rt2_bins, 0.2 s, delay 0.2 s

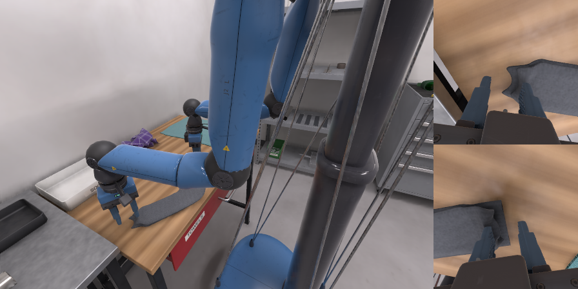R 406 -70 876, -1 1 -100, 49 -87 -1, 34. L 412 305 877, 0 0 -100, -49 -87 0, 41. Base. Camera -49 518 1361, 44 -74 -50, -87 -49 -4

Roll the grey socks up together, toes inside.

0 128 107 139 131 118 115 154 120 128 147 110 127 127 64 128 128 128
